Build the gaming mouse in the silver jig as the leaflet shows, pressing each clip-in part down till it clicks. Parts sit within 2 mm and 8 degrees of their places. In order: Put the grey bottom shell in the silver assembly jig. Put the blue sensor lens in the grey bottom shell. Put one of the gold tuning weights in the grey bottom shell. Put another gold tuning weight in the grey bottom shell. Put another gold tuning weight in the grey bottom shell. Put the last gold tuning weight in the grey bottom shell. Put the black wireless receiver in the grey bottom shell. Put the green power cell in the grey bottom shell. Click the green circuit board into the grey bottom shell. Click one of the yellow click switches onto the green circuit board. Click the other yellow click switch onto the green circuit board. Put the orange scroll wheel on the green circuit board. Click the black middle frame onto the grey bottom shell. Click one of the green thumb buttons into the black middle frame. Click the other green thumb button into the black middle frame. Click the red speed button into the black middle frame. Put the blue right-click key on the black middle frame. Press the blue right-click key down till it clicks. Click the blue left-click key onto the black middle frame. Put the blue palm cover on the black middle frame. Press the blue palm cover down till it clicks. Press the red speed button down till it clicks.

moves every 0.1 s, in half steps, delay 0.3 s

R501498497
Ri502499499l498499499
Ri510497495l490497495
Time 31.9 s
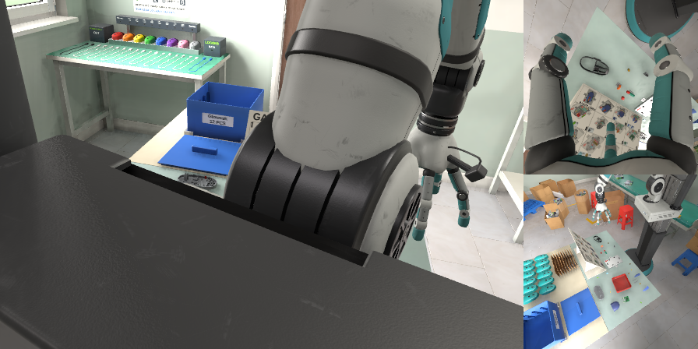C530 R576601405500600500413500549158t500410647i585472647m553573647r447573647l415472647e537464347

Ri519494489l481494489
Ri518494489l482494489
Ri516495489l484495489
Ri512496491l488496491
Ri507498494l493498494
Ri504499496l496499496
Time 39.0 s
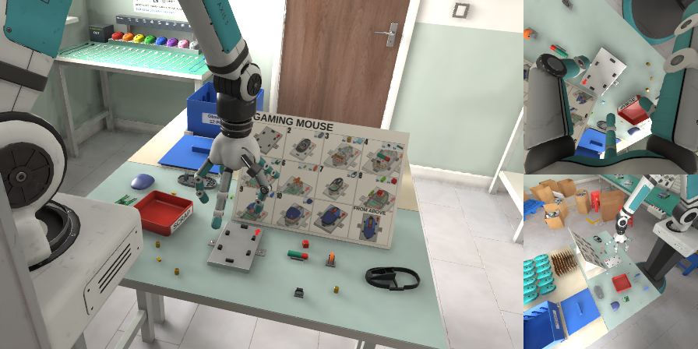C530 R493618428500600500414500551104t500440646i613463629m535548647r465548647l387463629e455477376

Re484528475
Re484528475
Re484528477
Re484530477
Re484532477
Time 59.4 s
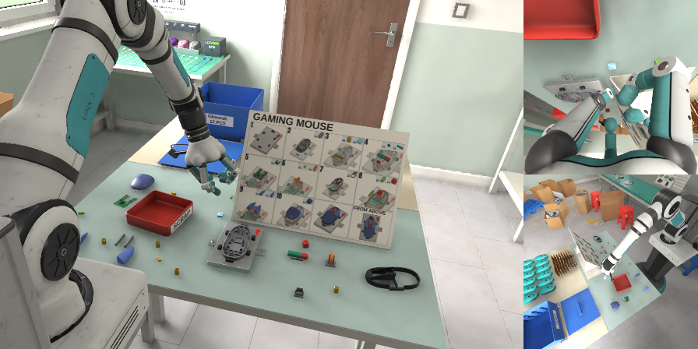C530 R479648478533593483593470519020t500500647i525492608m516522609r484522609l474491608e444526410

hold
hold
hold
hold
hold
hold
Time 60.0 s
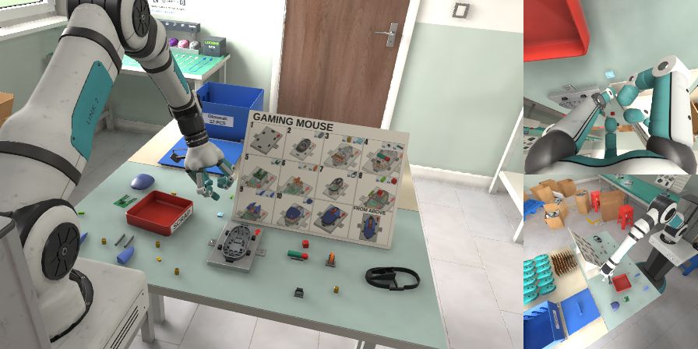C530 R479651479533592482594469515020t500500647i525492608m516522609r484522609l474491608e444528412

hold
hold
R502498498
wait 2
R504512496
R507528491
R511534489
R511532491
R509526491
R507518493
R506510497
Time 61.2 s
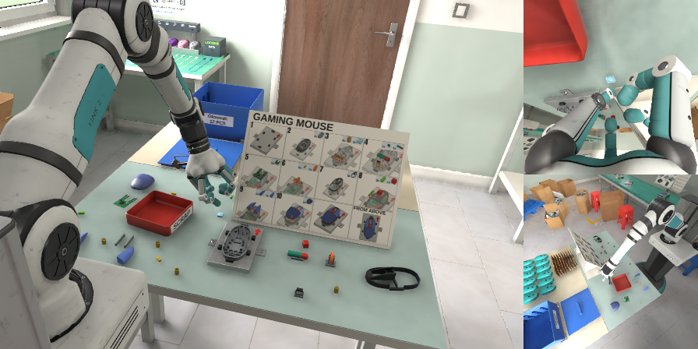C530 R481657477533592481594469515020t500500647i525492608m516522609r484522609l474491608e446531414

R502506498
hold
hold
R502500498
hold
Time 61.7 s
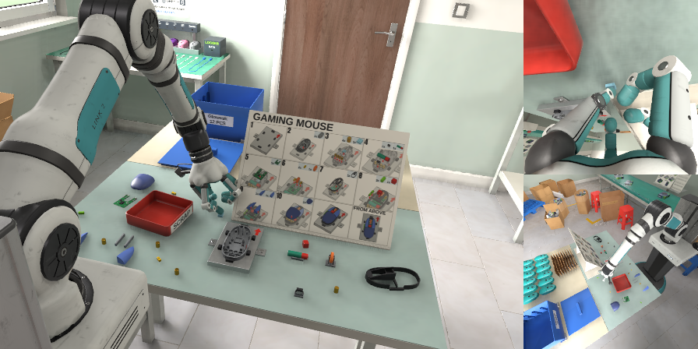C530 R482661477533592482594469515021t500501646i525492608m516522609r484522609l474491608e446533415

Rt500498501
Rt500497501
hold
Rt500497501
Rt500497501
R496500504
R493500511
R491500513t500498501
R491498513
R489498515t500497502
R489500515
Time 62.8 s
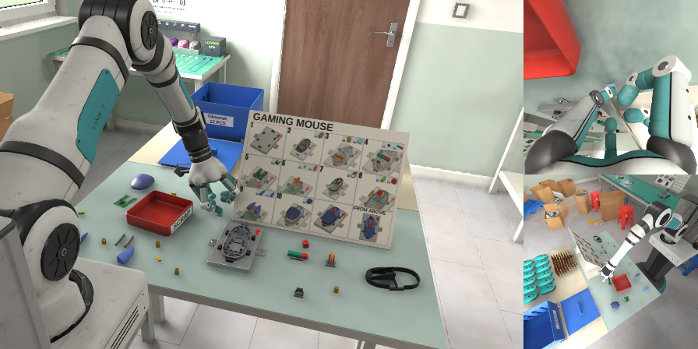C530 R481661478533592481594469515020t500501645i525492608m516522609r484522609l474491608e446534416

R491500515t500499501
R491500515
R491498515t500498502
R489498515t500497502
R489500515t500497502
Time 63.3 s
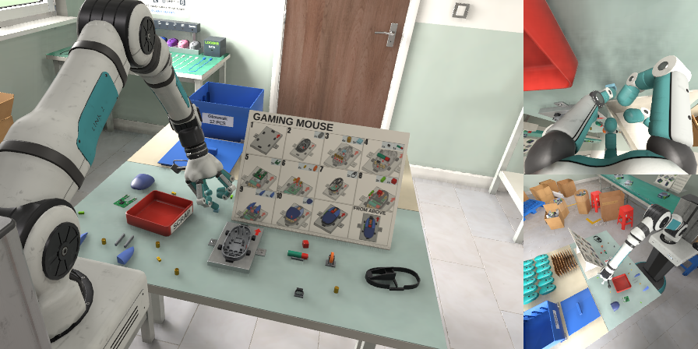C530 R478661483533592481594469515021t500501645i525492608m516522609r484522609l474491608e444537418

R491500515t500496502
R491500515
R491500515
R489500515
R489500515t500496502
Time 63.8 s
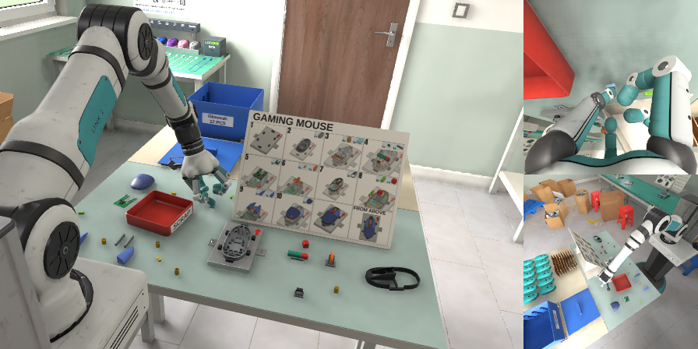C530 R475661488533592482594469515020t500501646i525492608m516522609r484522609l474491608e443540420

R491500515t500495503
R491500515
R491500515
R491502515
R489502515
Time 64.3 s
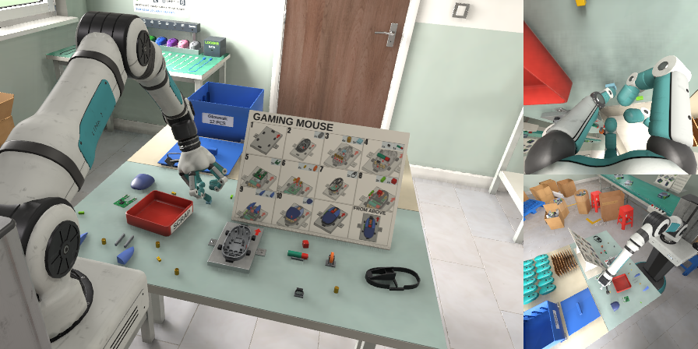C530 R472661492533592481594469515020t500501646i525492608m516522609r484522609l474491608e441543422

R489502513t500494503
R489500515t500494503
R491500515
R491502515t500494503
R491502515
